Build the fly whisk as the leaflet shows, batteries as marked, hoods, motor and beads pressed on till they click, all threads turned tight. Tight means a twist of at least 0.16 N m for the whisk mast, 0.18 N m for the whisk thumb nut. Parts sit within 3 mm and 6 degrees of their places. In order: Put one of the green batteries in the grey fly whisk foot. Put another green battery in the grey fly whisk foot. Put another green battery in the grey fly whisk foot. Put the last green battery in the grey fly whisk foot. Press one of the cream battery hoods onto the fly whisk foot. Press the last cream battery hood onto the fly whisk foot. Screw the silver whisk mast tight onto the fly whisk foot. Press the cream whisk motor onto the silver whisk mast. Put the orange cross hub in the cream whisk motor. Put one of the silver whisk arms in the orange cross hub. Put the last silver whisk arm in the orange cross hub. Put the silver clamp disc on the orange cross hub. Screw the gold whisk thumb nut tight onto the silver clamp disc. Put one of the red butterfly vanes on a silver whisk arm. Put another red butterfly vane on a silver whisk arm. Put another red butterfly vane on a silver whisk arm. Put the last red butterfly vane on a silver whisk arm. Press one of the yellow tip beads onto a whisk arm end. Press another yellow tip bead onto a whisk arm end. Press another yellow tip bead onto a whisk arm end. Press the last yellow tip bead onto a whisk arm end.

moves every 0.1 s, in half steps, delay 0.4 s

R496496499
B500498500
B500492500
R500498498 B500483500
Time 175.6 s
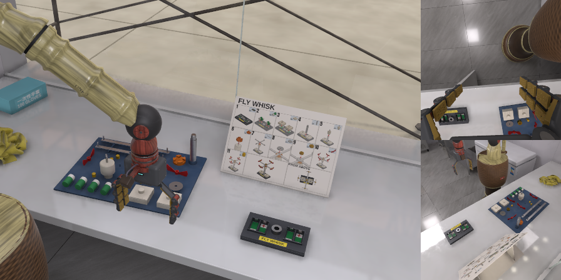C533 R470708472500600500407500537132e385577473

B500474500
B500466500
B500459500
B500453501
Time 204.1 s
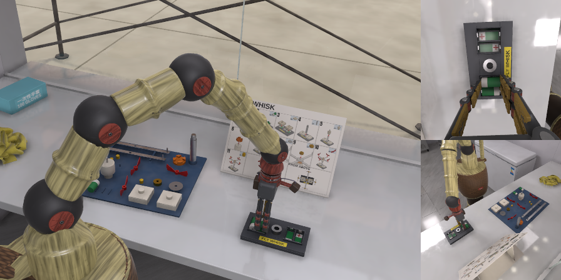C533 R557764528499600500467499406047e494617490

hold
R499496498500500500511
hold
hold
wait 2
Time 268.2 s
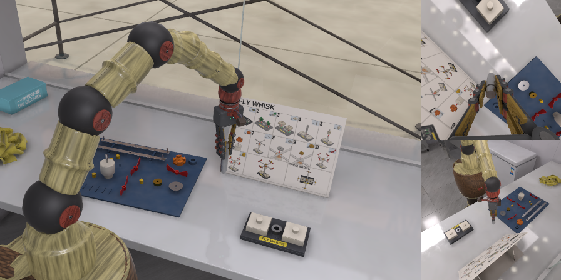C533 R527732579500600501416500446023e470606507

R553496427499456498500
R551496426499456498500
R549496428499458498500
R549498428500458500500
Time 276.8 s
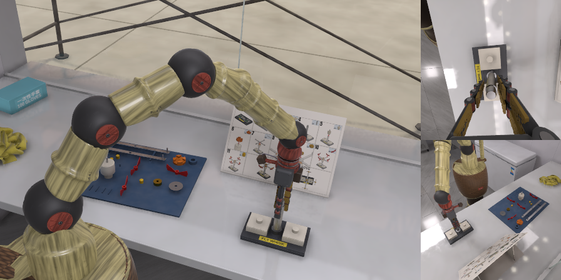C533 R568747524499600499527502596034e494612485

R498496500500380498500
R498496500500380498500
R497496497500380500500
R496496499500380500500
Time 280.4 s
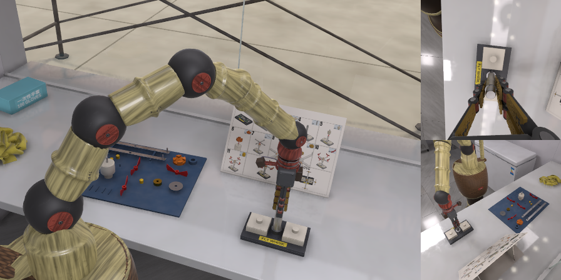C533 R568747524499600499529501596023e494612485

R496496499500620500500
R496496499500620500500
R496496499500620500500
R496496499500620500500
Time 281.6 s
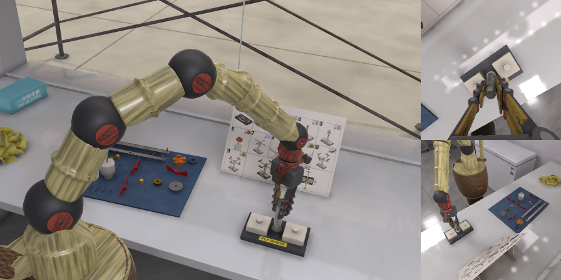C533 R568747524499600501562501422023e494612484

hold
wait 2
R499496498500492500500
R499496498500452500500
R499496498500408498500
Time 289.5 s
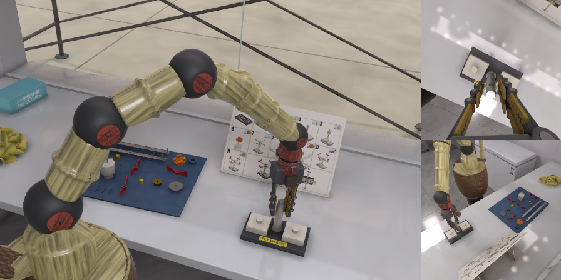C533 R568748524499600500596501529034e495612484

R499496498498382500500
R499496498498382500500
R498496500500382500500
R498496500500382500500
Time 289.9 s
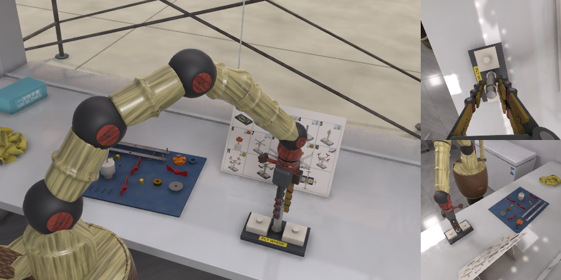C533 R568748524499600499541501591034e494612485

R497496497500384498500
R497496497500384498500
R498496500500382500500
R498496500500382500500
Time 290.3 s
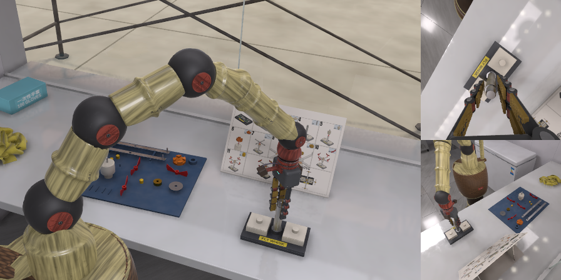C533 R568748524500600499458501591034e494612485

R498496500500382500500
R498496500500382500500
R498496500500382498500
R498496500500408498478
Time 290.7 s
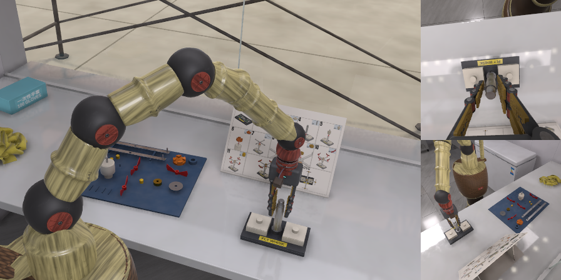C533 R568748524501600500404501528034e494612484

R496496499500454500500
hold
hold
hold
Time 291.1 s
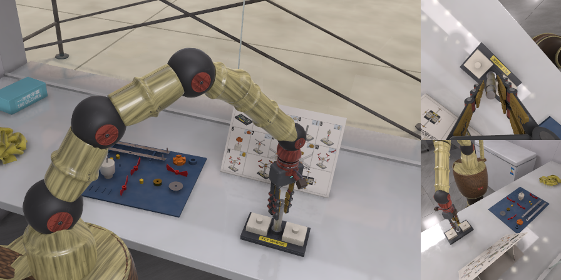C533 R568748524501600501415501447034e494612484

hold
hold
hold
hold
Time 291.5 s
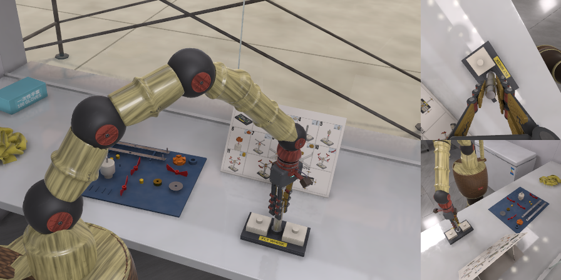C533 R568748524501600501422501438024e494612484

hold
R496496499500524498500
R497496497500564500500
R497496497500596500500
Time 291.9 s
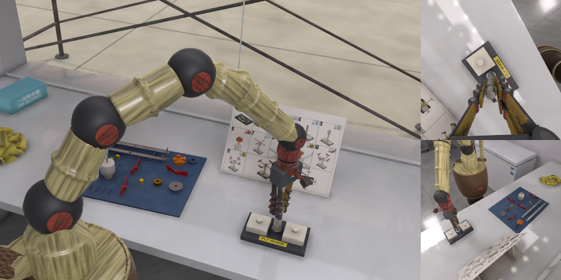C533 R568748524501600501422501438023e494612484

R497496497500606500500
R497496497500608500500
R497496497500608500500
R497496497500608500500
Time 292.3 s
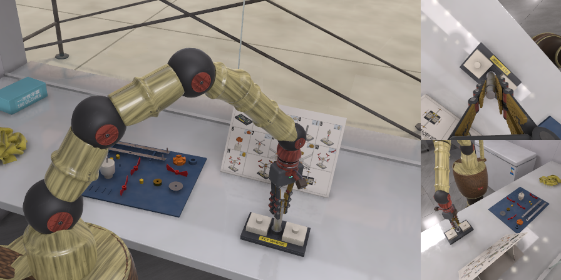C533 R568748524501600501407501464023e494612484

R497496497500608500500
R497496497500608500500
R497496497500608500500
R497496497500608500500
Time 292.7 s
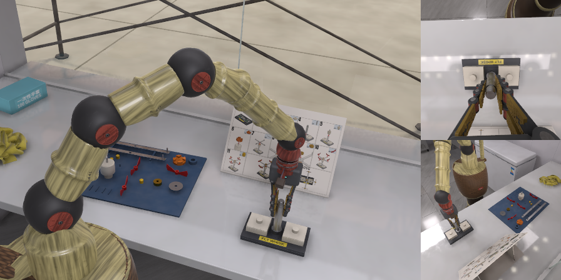C533 R568748524501600500408501540023e494612484

R497496497500608500500
R497496497500608500500
R497496497500608500500
R497496497500608500500
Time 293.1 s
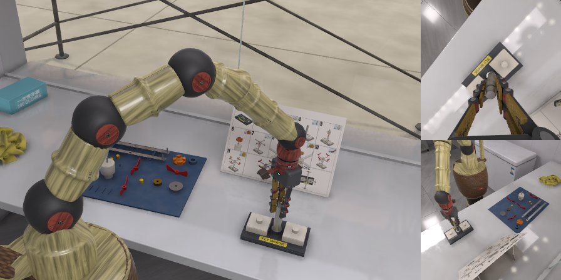C533 R568748524500600499464501593023e494612485

R497496497500608500500
R497496497500606500500
R496496499500606500500
R496496499500604500500
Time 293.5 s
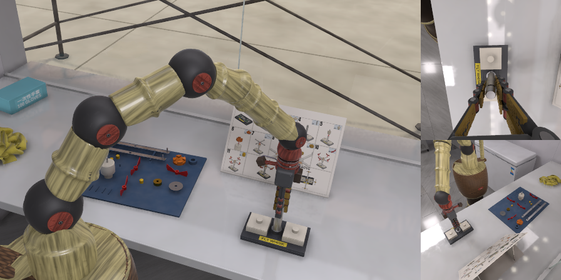C533 R568748524499600499540501591023e494612485

R496496499502600500500
R496496499502592500500
R496496499500584500500
R496496499500572502500
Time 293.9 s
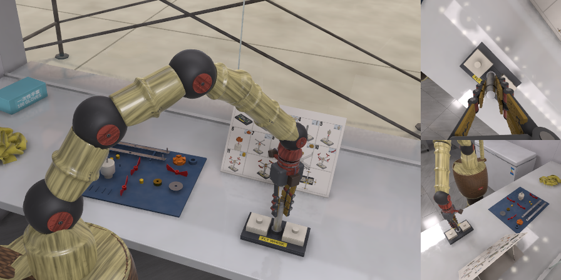C533 R568748524499600499592501539024e494613485

R496496499500560502500
R498496500500542500500
R498496500500520500500
hold
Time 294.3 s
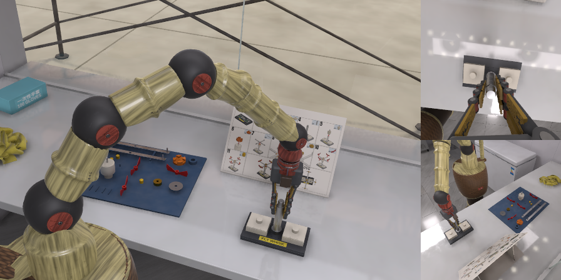C533 R568748524499600501597501477024e494612484

hold
R498496500500502500511
Re509500504
hold
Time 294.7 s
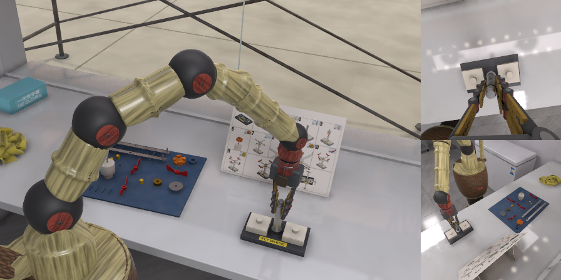C533 R568748524499600501589501455023e494612484

hold
hold
hold
hold
hold
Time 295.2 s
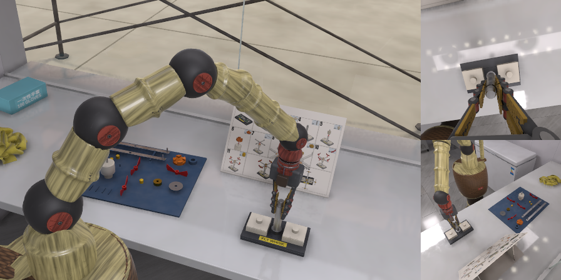C533 R568748524499600500589501454024e495612484

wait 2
R496474499
R496450499
R492420500500498500500
R485406502500494500500
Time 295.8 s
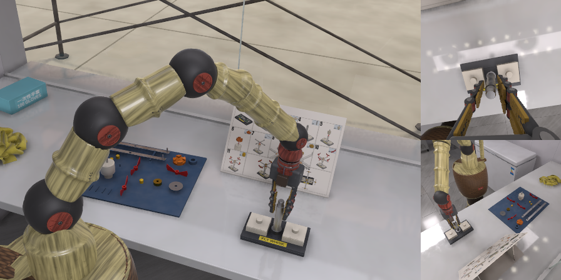C533 R568748524499600501589501454034e495612484

R473394510500488500500
R454400518500480500534
R433418529500468500500
R417438535500460502500
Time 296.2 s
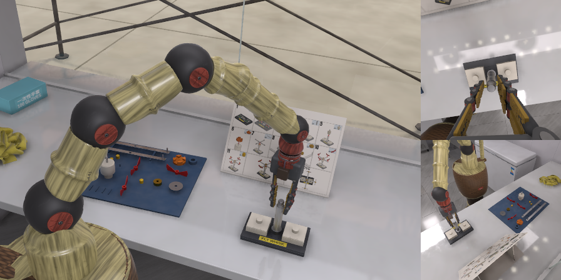C533 R567739524499600500589501454034e492607483

R410464540500456502500
R409484542500456502500
R408502539500456502500
R408510539500456500500
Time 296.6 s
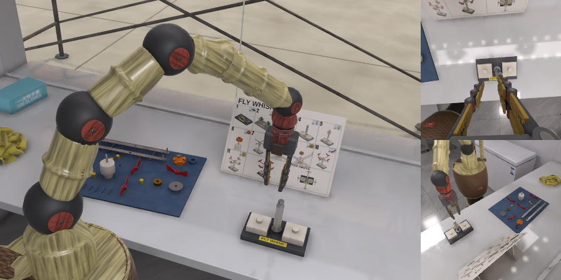C533 R559720528500600501595501468034e480596480

R406514539500456500500
R406514541500456502500
R406514541500456502500
R408514541502456500500
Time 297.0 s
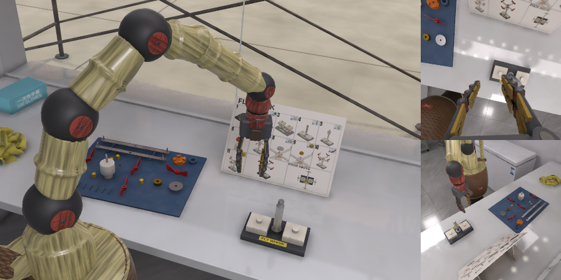C533 R540715537499600500600501499060e469590482

R408514539502454500500
R408514539501454502500
R408514539501456502500
R410514540500458502500
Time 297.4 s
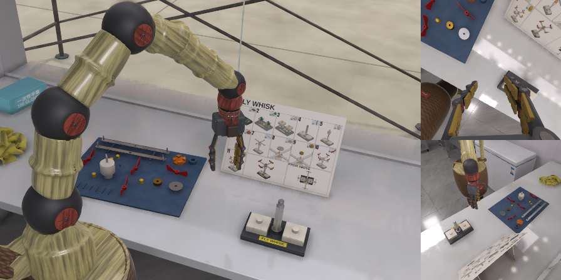C533 R521719546500600499595501531068e460588485

R410514540500456500500
R410514540502456500500
R408514539501456502500
R410514540501456502500
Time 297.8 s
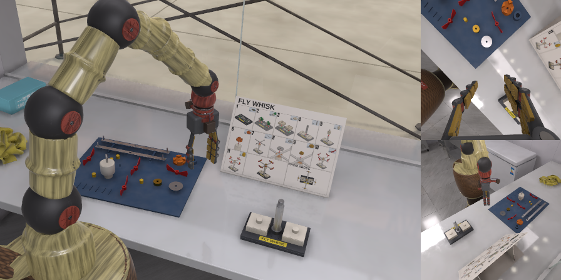C533 R502723554500600499580501560068e452587488

R410516540501456502500
R410514540501456502500
R410514540502456500500
R412514540502456500500
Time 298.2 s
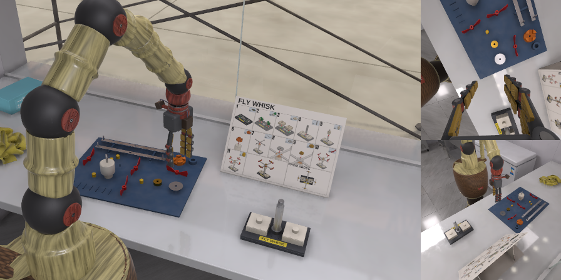C533 R483726563500600499556500583068e445587492

R412514540501456502500
R412514540500456502500
R412514540501456502500
R412514540501456502500
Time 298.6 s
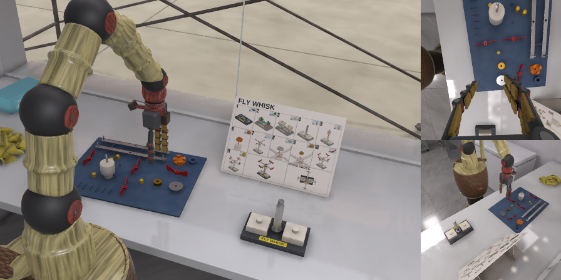C533 R463730572501600499527500596068e438589498

R412514538501456502500
R412514538502456500500
R415518537502458500500
R424520535501462502500
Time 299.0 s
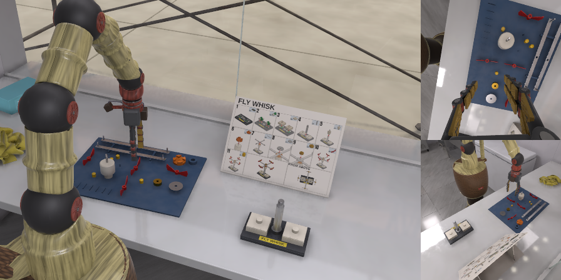C533 R444734581501600499494501600068e431592504

R445520524501472502500
R468518515501482502500
R486512505
R496506499
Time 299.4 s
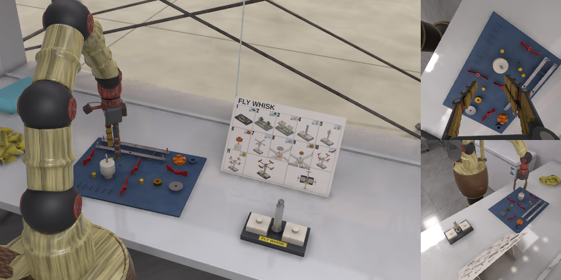C533 R426738589501600500463501593068e422596511

hold
hold
hold
hold
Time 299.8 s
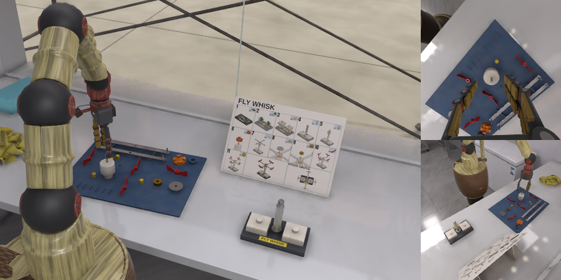C533 R417742593500600500450501586068e419600516

R503496497
R505496497
hold
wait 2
R500522500
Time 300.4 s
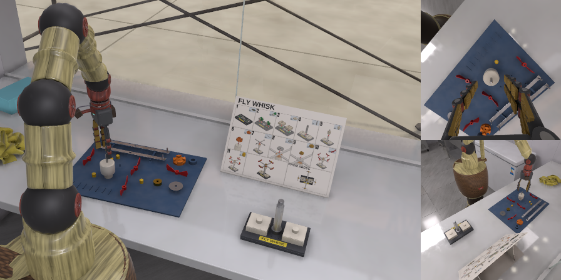C533 R417743593500600500450500587068e419600516

R501548502
R501568502
R502566500
R501554496
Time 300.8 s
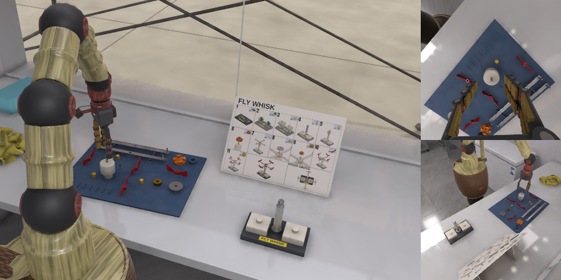C533 R417743593500600500450500587068e419600516

R501538496
R501520496
R500510498
hold
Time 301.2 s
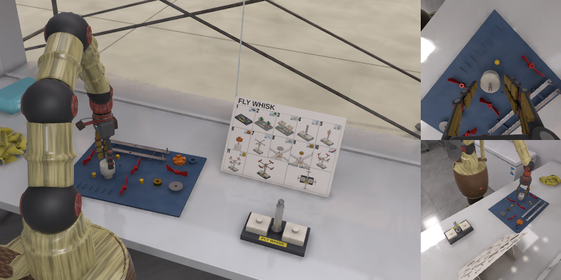C533 R417757594500600499450501587068e419607522

hold
hold
R501496496500500500473
hold
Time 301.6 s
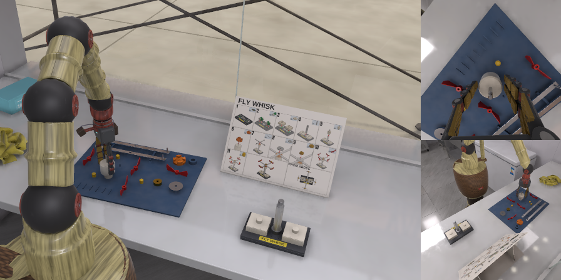C533 R417762594500600500450500587068e419611525

hold
hold
hold
hold
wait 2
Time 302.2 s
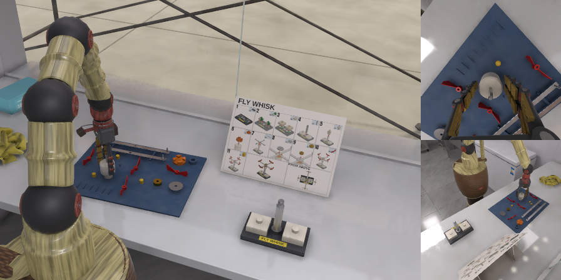C533 R417762594500600500450500587066e419611525

hold
hold
hold
hold
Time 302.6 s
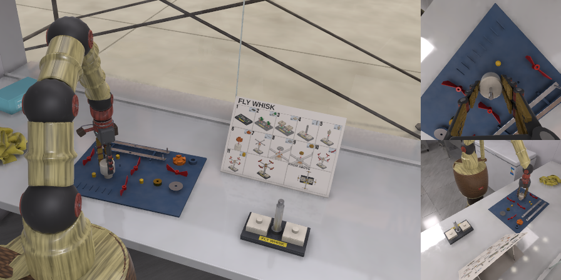C533 R417762594500600500450500587053e419611525

R510472494
R524448487
R552434474
R578442459
R594454453
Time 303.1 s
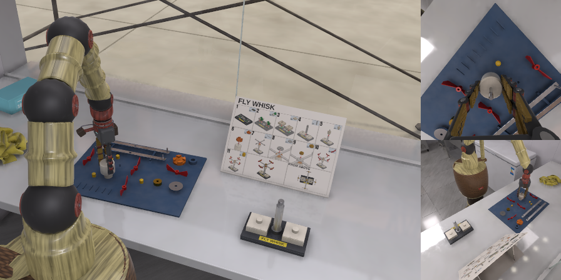C533 R417762594500600500450500587052e419611525

R598464452
R600472452
R600474452
R601476451
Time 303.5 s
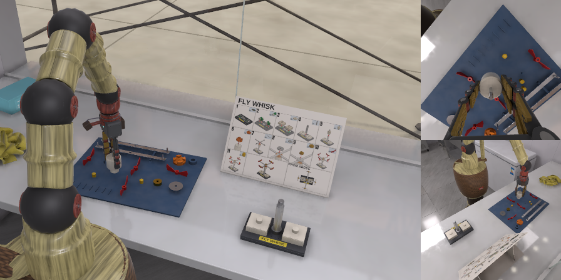C533 R427751589500600501450499587052e424603517

R601474451
R601474451
R601476451500502498500
R603476451
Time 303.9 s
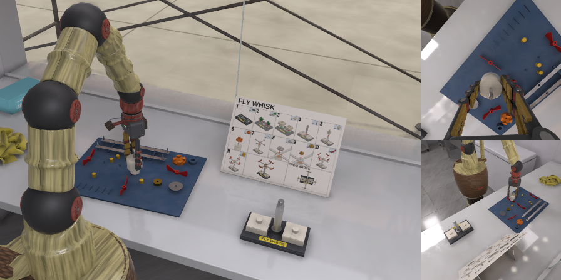C533 R448745580499600500450499587052e434597509

R603474451
R601474451499500498500
R600474452
R600476452
